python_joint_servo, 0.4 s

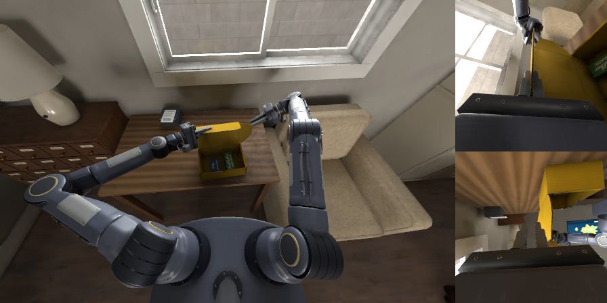R joints 4 75 -33 29 67 104 63, 640 -139 934, -17 86 -48, -98 -19 0, 14. L joints 63 69 75 115 -5 5 19, 529 85 999, 56 -82 -13, -29 -5 -95, 2. Torso joints 501. Base. Head 0 54. Camera 47 0 1504, 58 0 -82, 0 -100 0
right.servo_j([0.068, 1.305, -0.575, 0.513, 1.170, 1.819, 1.096])
right.gripper.move(0.014)
left.servo_j([1.097, 1.211, 1.300, 2.013, -0.087, 0.092, 0.338])
left.gripper.move(0.002)
torso.move(0.501)
base.move(0.000, 0.000, 0.000)
head.move(-0.001, 0.950)

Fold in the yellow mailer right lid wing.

right.servo_j([-0.087, 1.127, -0.628, 1.013, 1.156, 1.674, 0.862])
left.servo_j([1.097, 1.209, 1.302, 2.014, -0.086, 0.089, 0.340])
left.gripper.move(0.000)
torso.move(0.500)
